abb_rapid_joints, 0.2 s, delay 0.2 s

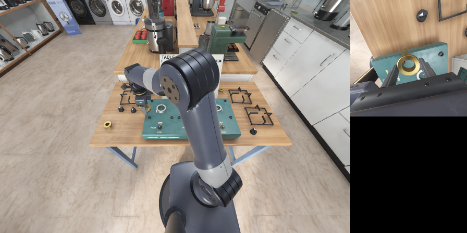R joints -40 37 74 1 69 -53, 443 324 133, 0 1 -100, 100 6 0, 57. Torso joints 461. Base. Head 0 55. Camera 13 155 655, 57 0 -82, 0 -100 0
MoveAbsJ [-40.0,37.1,73.7,0.5,69.0,-53.4], vmax, fine, tool0;
g_MoveTo 57.3;
Set_torso [460.6];
Set_base [0.0,0.0,0.0];
Set_head [-0.1,54.9];

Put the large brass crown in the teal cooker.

MoveAbsJ [-32.0,34.5,75.8,0.1,69.6,-93.8], vmax, fine, tool0;
g_MoveTo 47.6;
Set_base [0.2,-0.2,0.0];
Set_head [0.0,54.8];
